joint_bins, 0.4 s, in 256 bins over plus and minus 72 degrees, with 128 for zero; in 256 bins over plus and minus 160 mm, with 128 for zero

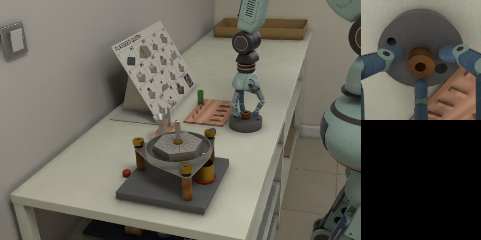R joints 13 35 128 4 14 -16, 364 -90 55, 0 0 -100, 100 -2 0, 49, tips 0 -33 147, 28 16 147, -28 16 146. Torso joints 318. Base. Camera 87 1248 647, 33 -85 -41, -94 -34 -5

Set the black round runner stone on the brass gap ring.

128 129 128 128 127 128 89 128 128 128 128 128 128 128 128 128 128 128 128 128
